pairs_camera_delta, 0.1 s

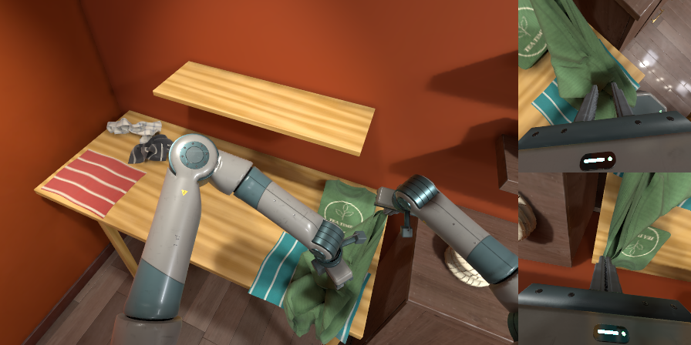R 402 118 988, 14 27 95, -95 -25 21, 2. L 216 304 910, 27 60 76, 43 63 -65, 32. Base. Camera 983, 2 -67 -74

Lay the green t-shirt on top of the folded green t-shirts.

R: position x=+0 y=+0 z=+0 rotation rx=+0.0 ry=+0.1 rz=+0.0 grip=-2 | L: position x=+24 y=+7 z=-2 rotation rx=+3.3 ry=+2.7 rz=+2.9
